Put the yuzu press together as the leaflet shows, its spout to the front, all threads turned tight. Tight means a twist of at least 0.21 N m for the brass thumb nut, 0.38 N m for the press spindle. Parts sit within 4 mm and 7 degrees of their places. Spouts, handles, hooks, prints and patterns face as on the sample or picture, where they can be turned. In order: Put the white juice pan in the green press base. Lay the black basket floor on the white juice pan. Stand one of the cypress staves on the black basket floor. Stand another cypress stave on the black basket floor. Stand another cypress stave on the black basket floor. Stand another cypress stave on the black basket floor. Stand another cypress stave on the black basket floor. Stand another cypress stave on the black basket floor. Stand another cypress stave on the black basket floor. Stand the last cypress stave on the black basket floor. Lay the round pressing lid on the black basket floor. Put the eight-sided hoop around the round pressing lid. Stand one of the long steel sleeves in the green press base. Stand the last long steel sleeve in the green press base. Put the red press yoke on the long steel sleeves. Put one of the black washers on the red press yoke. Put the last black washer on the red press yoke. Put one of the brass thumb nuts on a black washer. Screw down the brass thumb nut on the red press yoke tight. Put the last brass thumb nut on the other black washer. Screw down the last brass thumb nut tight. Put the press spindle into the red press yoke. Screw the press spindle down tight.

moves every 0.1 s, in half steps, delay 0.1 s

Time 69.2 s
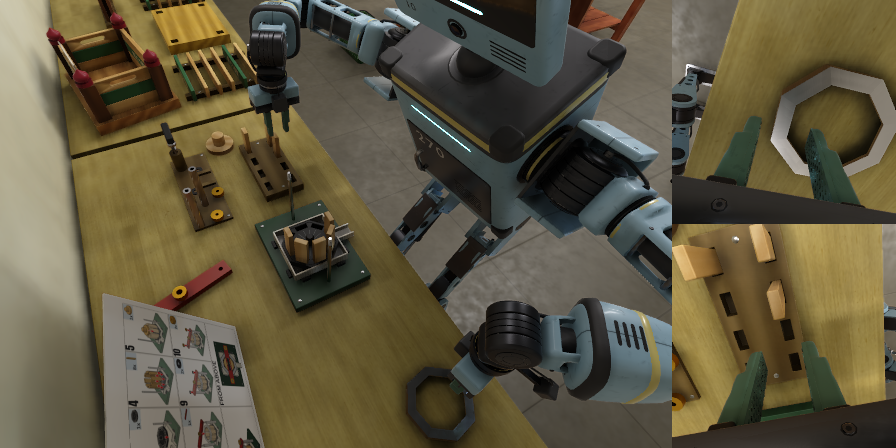C552 R464655449500600498589501546032e481610526 L564678297501600499423500437040e638609284

R489524521
R496518507
hold
hold
hold
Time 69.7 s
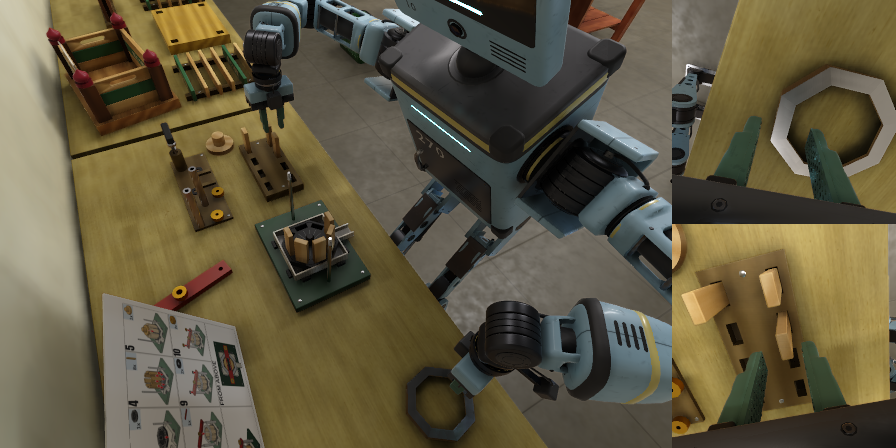C552 R462659454499600499589501546032e484611528 L564678297501600499423500437040e638609284

R501520499
R501538499
R500538500
R500526500
R500514500
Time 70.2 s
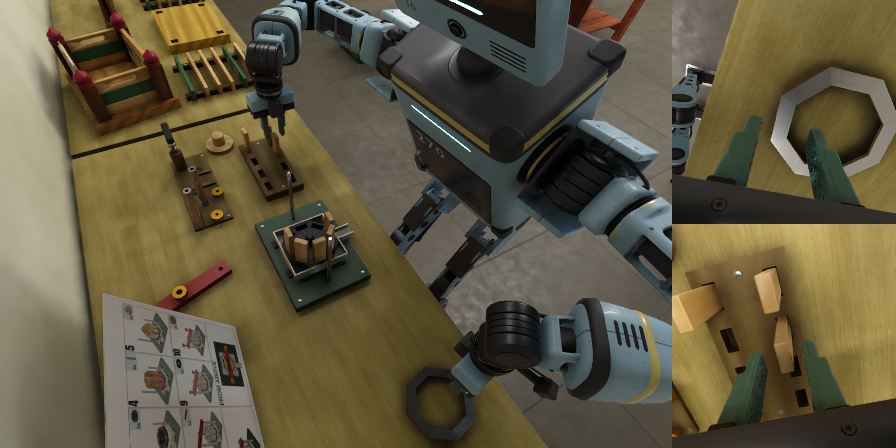C552 R462666454499600499589501546032e484612528 L564678297501600499423500437040e638609284

hold
hold
R500500500500500500468
hold
hold
hold
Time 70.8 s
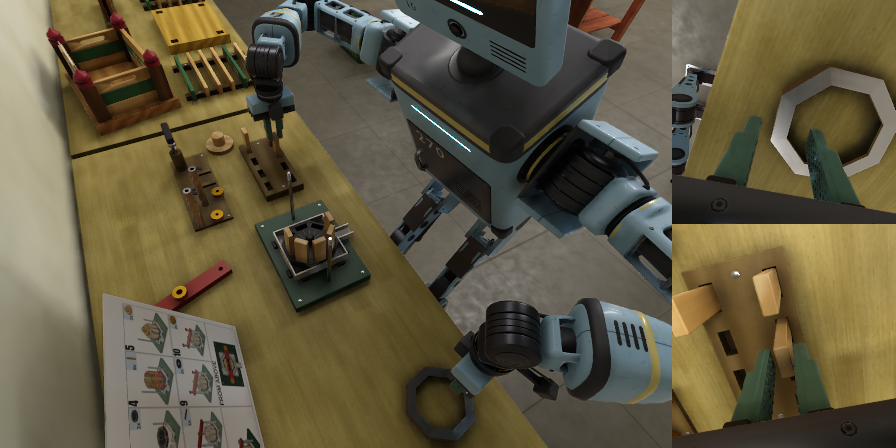C552 R462666454499600499589501546012e484612528 L564678297501600499423500437040e638609284

hold
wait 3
R500480500
R501460499
R515458489500508500500
R528468480501518499500
